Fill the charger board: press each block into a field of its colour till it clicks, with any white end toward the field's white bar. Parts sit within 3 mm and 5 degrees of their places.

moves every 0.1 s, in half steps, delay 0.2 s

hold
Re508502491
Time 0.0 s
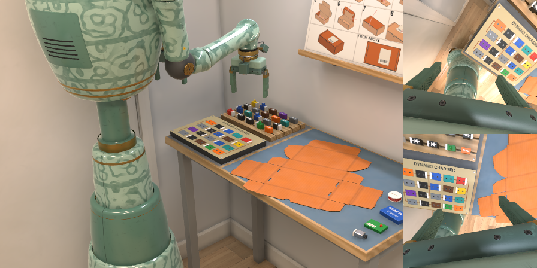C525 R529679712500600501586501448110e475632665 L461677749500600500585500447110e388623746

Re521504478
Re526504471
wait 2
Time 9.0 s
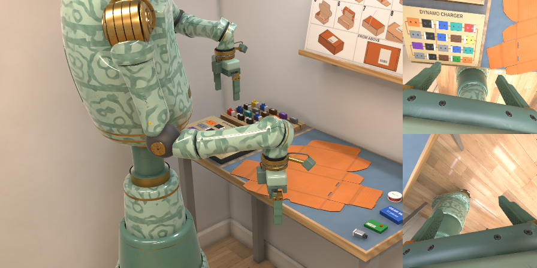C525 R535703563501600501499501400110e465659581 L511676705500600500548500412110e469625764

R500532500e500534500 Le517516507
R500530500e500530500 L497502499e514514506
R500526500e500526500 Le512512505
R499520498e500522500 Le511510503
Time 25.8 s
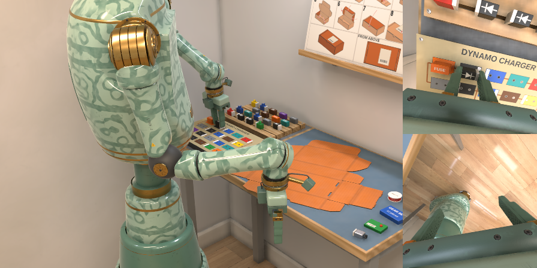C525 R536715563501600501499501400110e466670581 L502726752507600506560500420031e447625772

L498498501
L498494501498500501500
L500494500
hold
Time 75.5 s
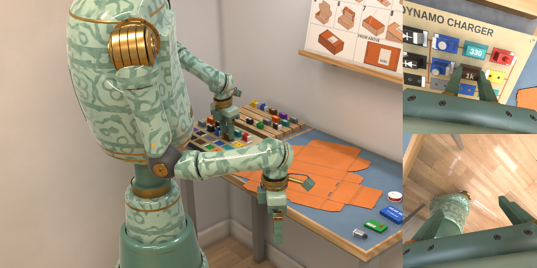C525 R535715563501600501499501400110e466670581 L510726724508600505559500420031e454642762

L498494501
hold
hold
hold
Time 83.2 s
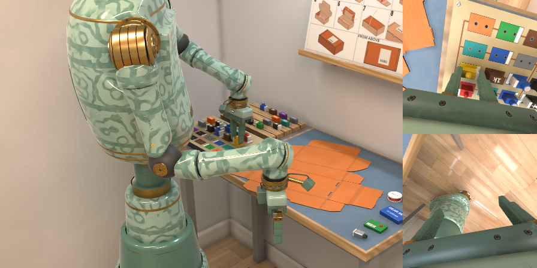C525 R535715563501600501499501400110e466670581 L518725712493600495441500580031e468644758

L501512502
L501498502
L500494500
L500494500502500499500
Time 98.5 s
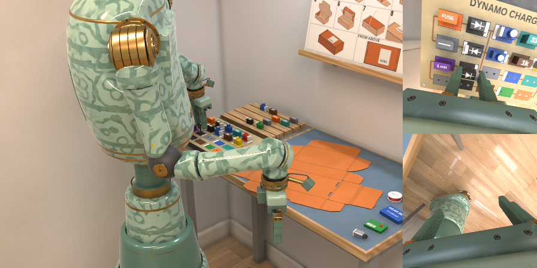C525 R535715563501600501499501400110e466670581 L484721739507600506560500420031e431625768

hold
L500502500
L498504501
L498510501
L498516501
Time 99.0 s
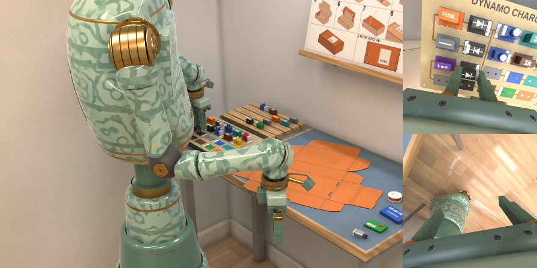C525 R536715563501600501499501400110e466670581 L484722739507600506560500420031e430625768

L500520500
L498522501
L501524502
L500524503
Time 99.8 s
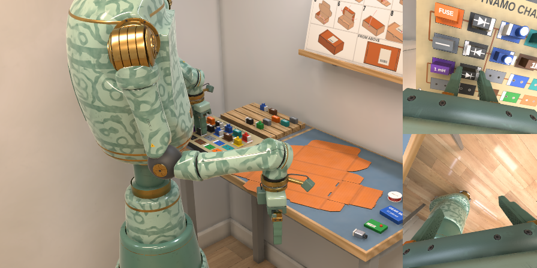C525 R535715563501600501499501400110e466670581 L484726739507600506560500420031e430628766

hold
hold
L500492500500500500510
hold
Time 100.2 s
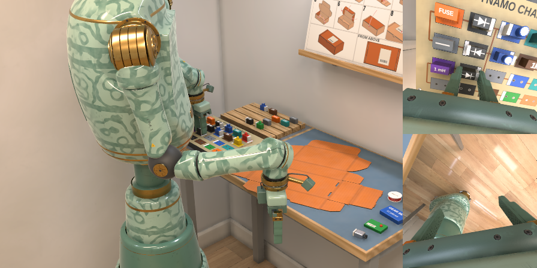C525 R536715563501600501499501400110e466670581 L484726739507600505560500420031e430628766

hold
hold
hold
L503488500
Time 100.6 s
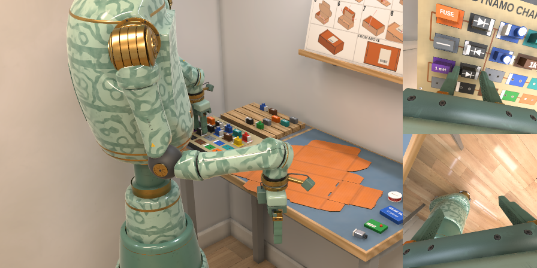C525 R536715563501600501499501400110e466670581 L484725739507600506560500420041e430627767

L510472502
L531466506
L554470510
L579480515
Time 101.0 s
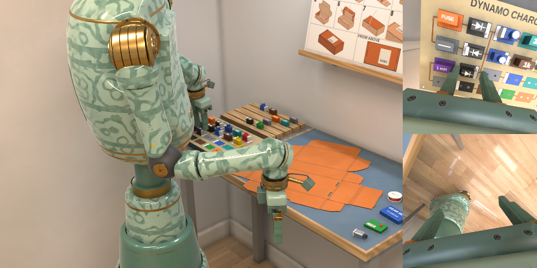C525 R535715563501600501499501400110e466670581 L486721740507600506560500420041e431625768

L592492518
L596496520
L599498520
L599498520
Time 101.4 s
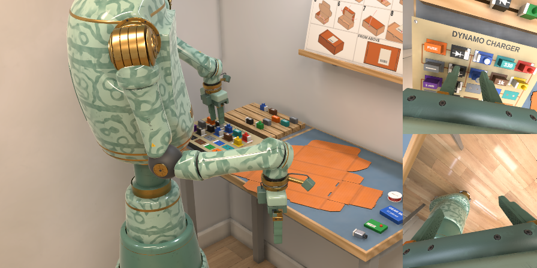C525 R536715563501600501499501400110e466670581 L503718743507600505560500420041e441628770

L599498520
L599498520
L599498520
L595500518
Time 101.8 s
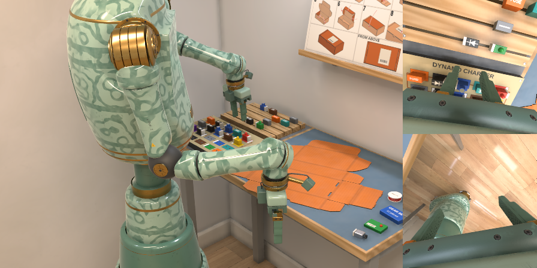C525 R536715563501600501499501400110e466670581 L527718748507600505559500420041e458639764

L589504518
L565508514
L543508509
L519504505
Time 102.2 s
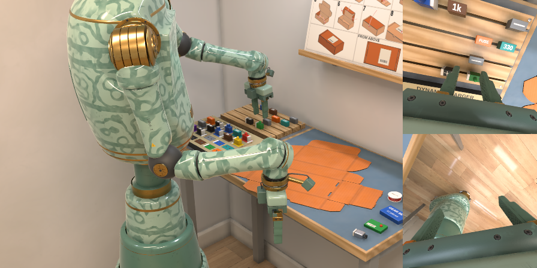C525 R536715563501600501499501400110e466670581 L544719751506600504559500419041e470644759

L504500502
hold
hold
L500508500
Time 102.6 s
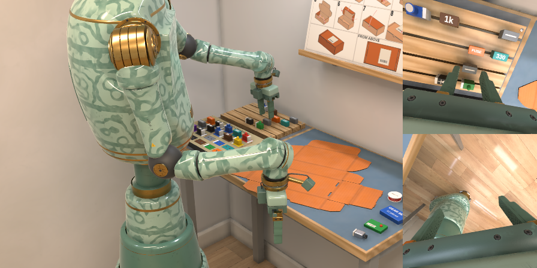C525 R536715563501600501499501400110e466670581 L548720752507600505559500419041e474646756

L500520500
L500526500
L500528500
L500522500502500499500
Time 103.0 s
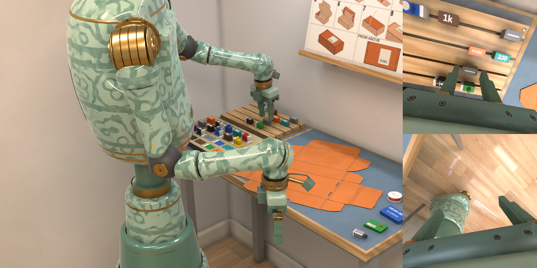C525 R536715563501600501499501400110e466670581 L548723752507600505559500419041e475646755

L500514500
L498508501
hold
hold
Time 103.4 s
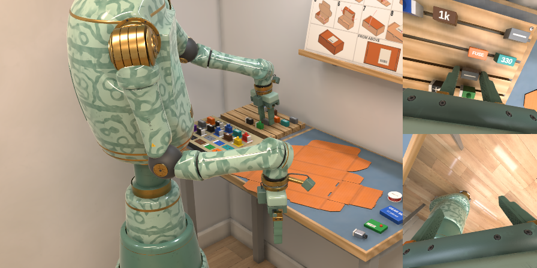C525 R536715563501600501499501400110e466670581 L548727752507600505559500419041e476648753

L499498498500500500460
hold
hold
hold
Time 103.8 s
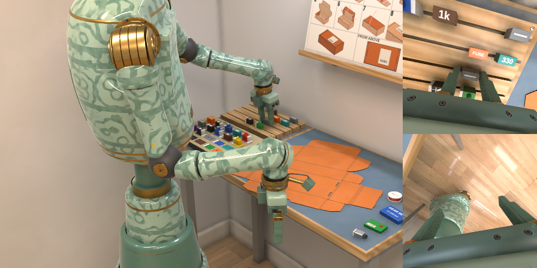C525 R536715563501600501499501400110e466670581 L548727751507600505559500419031e475648753

L500498500
L500490500
L500476500
L496458498
L489446496
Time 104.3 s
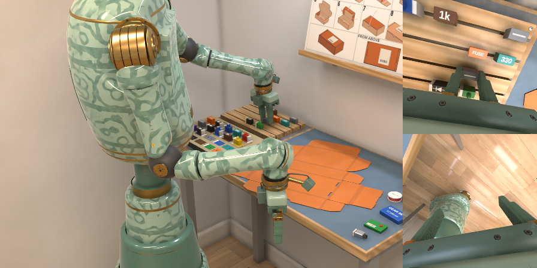C525 R536715563501600501499501400110e466670581 L548726751507600506559500419031e475648753

L473446489
L454456478
L435474471e447480527
L424490467e444482523
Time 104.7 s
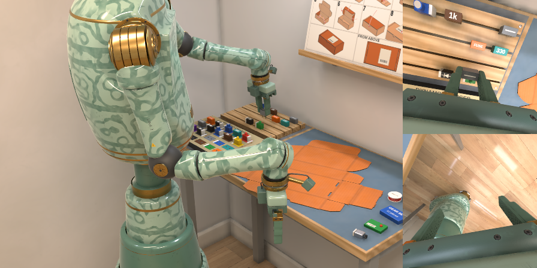C525 R536715563501600501499501400110e466670581 L544715750508600506559500419031e471644758

L420498465e445480521
L421500466498500501500e448476522
L418502466e451476519
L418502466e453476515
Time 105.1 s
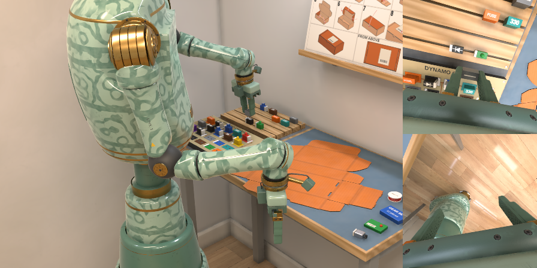C525 R536715563501600501499501400110e466670581 L528712743508600506560500420031e460639764

L420502465
L420500465
L421502466
L422508468
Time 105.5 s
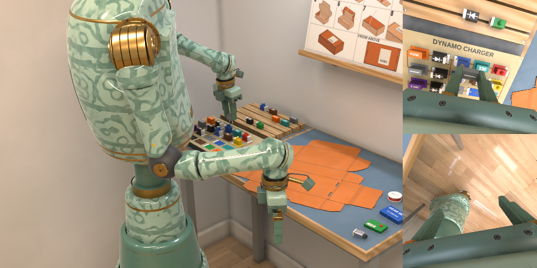C525 R536715563501600501499501400110e466670581 L511713736508600506560500420031e449634768

L432524470
L445538477
L466538487
L485530494
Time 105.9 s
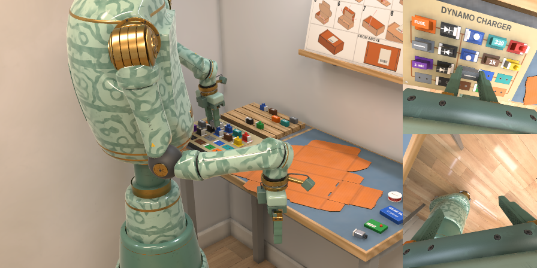C525 R535715563501600501499501400110e466670581 L496716730508600506560500420031e440631768

L495516497
hold
L500500500
hold
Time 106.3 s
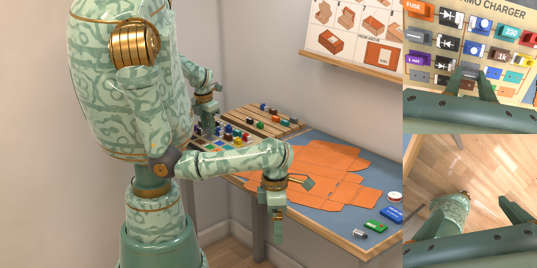C525 R536715563501600501499501400110e466670581 L492721728508600506560500420031e437634765

hold
L498502501
L500506503
L500512500
L500516500498500501500
L500520500
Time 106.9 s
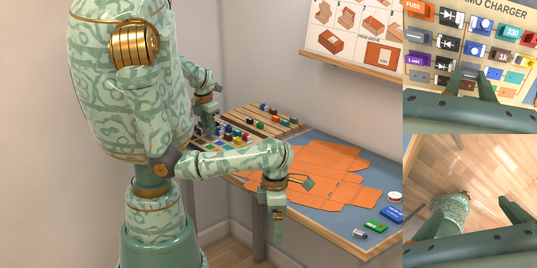C525 R536715563501600501499501400110e466670581 L492722729507600506560500420031e437635765

L498522501
L498524501
L498526501
L500512503
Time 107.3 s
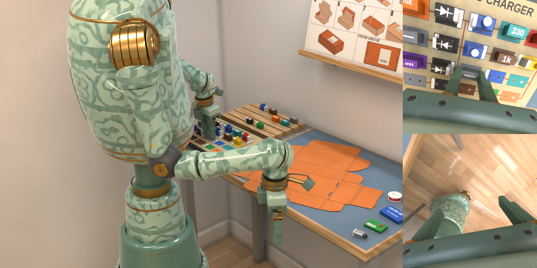C525 R536715563501600501499501400110e466670581 L492726728507600505560500420031e437637763

L498498501
L498494501
hold
hold
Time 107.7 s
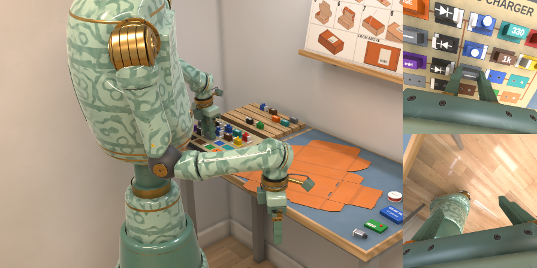C525 R536715563501600501499501400110e466670581 L492726728507600505560500420031e436637763

hold
L498494501498500501510
hold
hold
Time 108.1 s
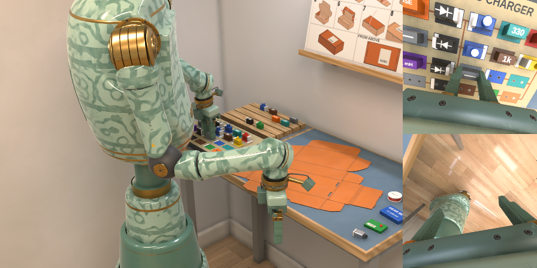C525 R536715563501600501499501400110e466670581 L492726728507600505560500420031e436637763

hold
L503498500
L504486502
L506472508
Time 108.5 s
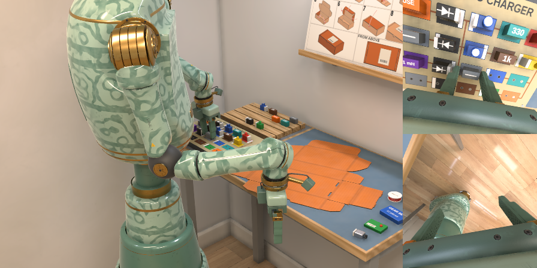C525 R536715563501600501499501400110e466670581 L492725728507600505560500420041e437636764

L523466525
L543468543
L559478560
L569492573
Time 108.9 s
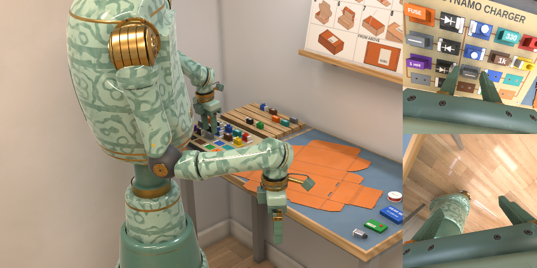C525 R535715563501600501499501400110e466670581 L495721731507600505560500420041e439633766

L573498577
L574498579502500499500
L573498577
L574496579
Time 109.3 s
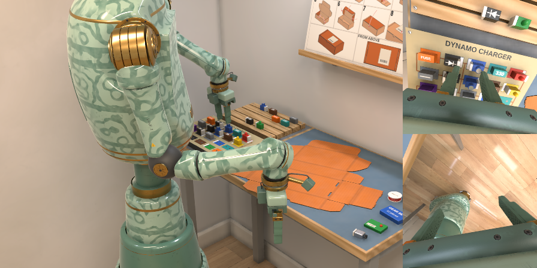C525 R536715563501600501499501400110e466670581 L509718746507600505560500420041e447629770

L572498578
L572498578
L573498577502500499500
L573498577
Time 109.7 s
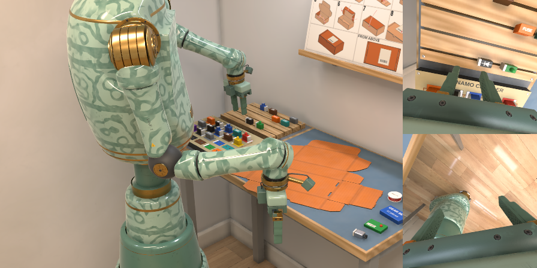C525 R536715563501600501499501400110e466670581 L525718763507600505559500420041e456632769

L572502578
L564506572
L547510555
L529510533
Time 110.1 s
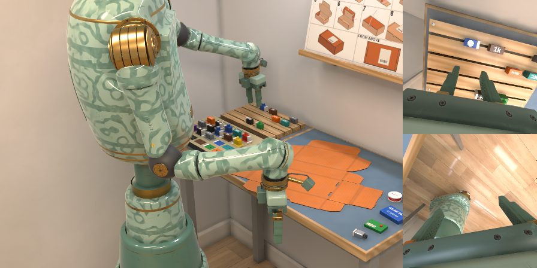C525 R536715563501600501499501400110e466670581 L540718779507600504559499419041e470637764

L514506514
L504502505
hold
hold
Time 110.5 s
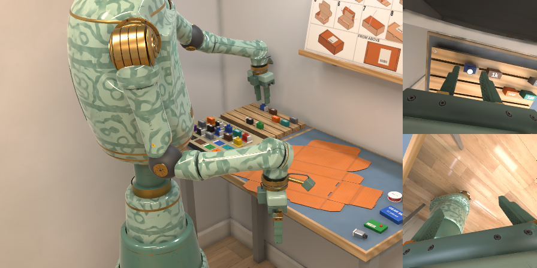C525 R536715563501600501499501400110e466670581 L548720787507600504559499419041e482639759

hold
hold
L500508497
L501518494502500499500
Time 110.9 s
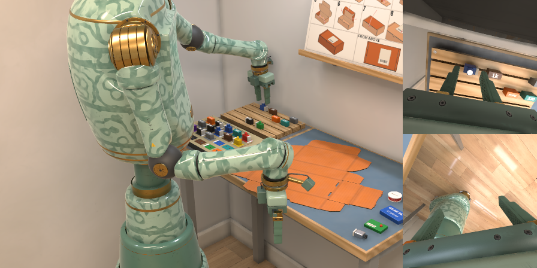C525 R536715563501600501499501400110e466670581 L548720787507600505559500419041e482639759

L502526496
L499528498
L500522500
L501514502500500500460
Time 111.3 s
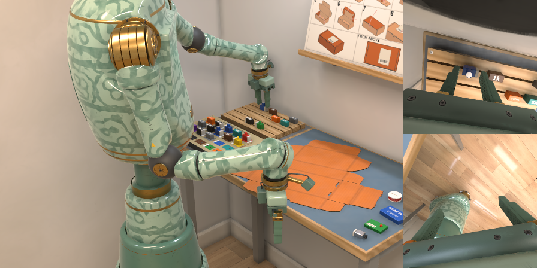C525 R536715563501600501499501400110e466670581 L548725786507600505559500419041e483640757

hold
hold
hold
hold
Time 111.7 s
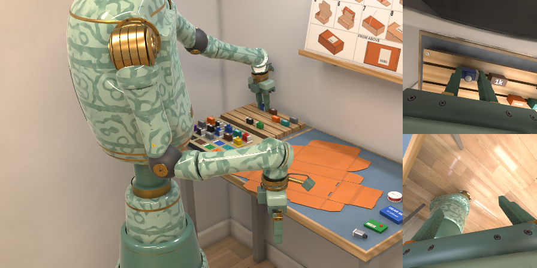C525 R536715563501600501499501400110e466670581 L548727786507600505559500419031e485641755

L499486498
L499472498
L496456495500504500500
L494446489500510500500
L483456473498532501500
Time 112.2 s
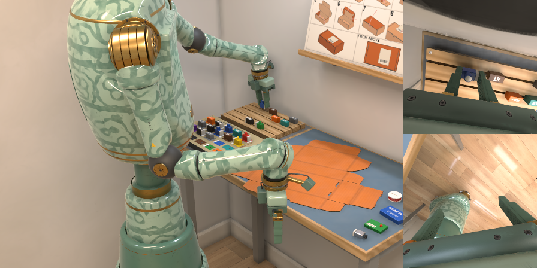C525 R536715563501600501499501400110e466670581 L548723786507600506559500419031e483641757

L471474454498556501500
L460488438500580500500
L452496425501594502500
L449502418500600503500
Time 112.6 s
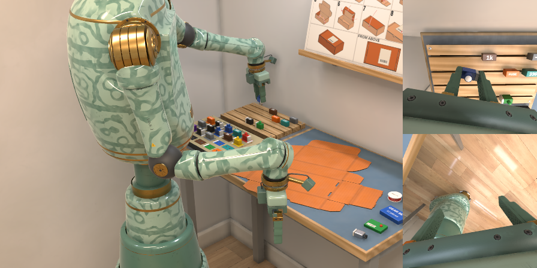C525 R536715563501600501499501400110e466670581 L544716779509600504532501405031e474637763

L447502419498600501500
L447502419498602501500
L446502420498602501500e472486510
L446502420500600503500
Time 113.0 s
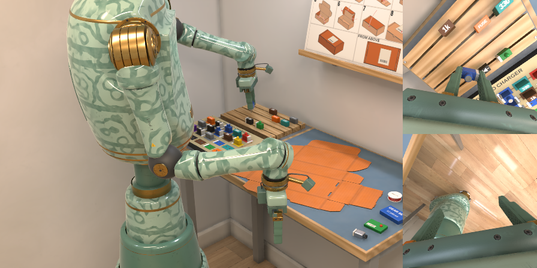C525 R536715563501600501499501400110e466670581 L533715763509600497462501408031e463632768

L447502422501598502500
L445502423500600500500
L447500425498598501500
L445500423498600501500
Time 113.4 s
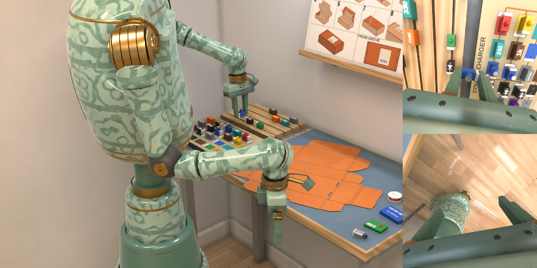C525 R536715563501600501499501400110e466670581 L522715747504600493409501458031e458629771

L444500425500600503500
L445502426501600502500e495518491
L448502429500596500500e497524487
L454512437498584501500e497528484
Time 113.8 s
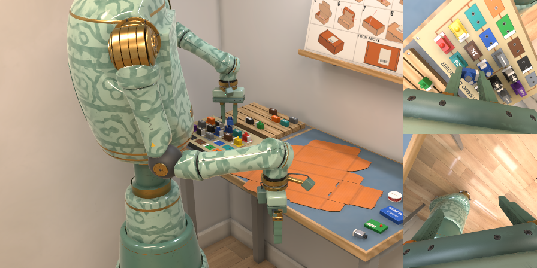C525 R536715563501600501499501400110e466670581 L510715730497600492405500531031e457629771

L464522449498568501500
L476526468500542500500
L489524486500518500500
L497514497
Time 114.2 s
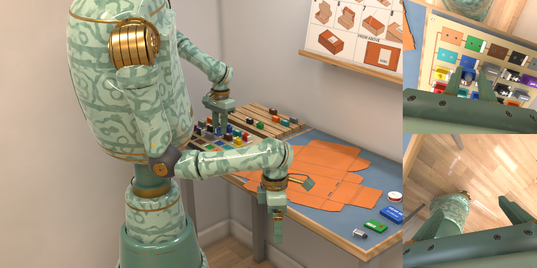C525 R536715563501600501499501400110e466670581 L501719717493600495439500579031e456636766

hold
L500500500
hold
hold
L498502501
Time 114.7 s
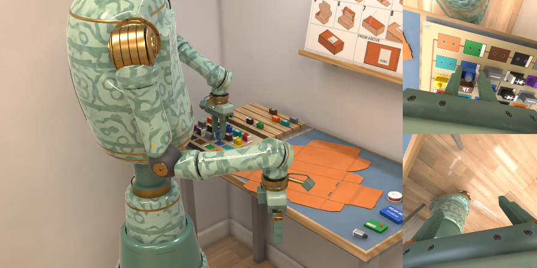C525 R536715563501600501499501400110e466670581 L501721717493600495441500580031e456637766

L498506501
L498512501
L500516500
L500520500
L501524502
